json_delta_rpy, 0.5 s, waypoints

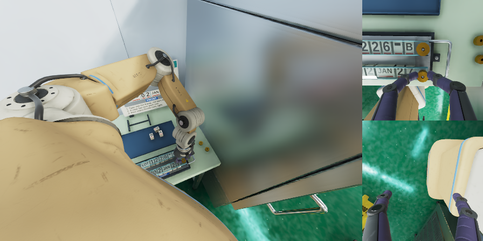R -3 -303 597, 0 0 -100, 0 100 0, 126, tips 0 -74 146, 0 74 147. L 255 212 911, 0 1 -100, 93 -38 0, 17, tips 0 17 145, 0 -16 146. Base. Head 43 50. Camera 71 54 1519, 46 44 -77, 68 -73 0

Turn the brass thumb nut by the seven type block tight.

{"right": {"position": {"x": 0.0, "y": -0.7, "z": -0.3}, "rotation": {"roll": 0.1, "pitch": 0.0, "yaw": 0.0}, "thumb": {"thumb_x": 0.0, "thumb_y": 0.1, "thumb_z": 0.0}, "index": {"index_x": 0.0, "index_y": -0.1, "index_z": 0.0}}, "left": {"position": {"x": -2.7, "y": -3.9, "z": 0.7}, "rotation": {"roll": -0.4, "pitch": -0.1, "yaw": -54.5}, "grip": 0.01, "thumb": {"thumb_x": 0.0, "thumb_y": -29.0, "thumb_z": -15.9}, "index": {"index_x": 0.0, "index_y": 40.2, "index_z": -25.2}}, "base": {"forward": 0.1, "left": -0.1, "turn_left": 0.0}}
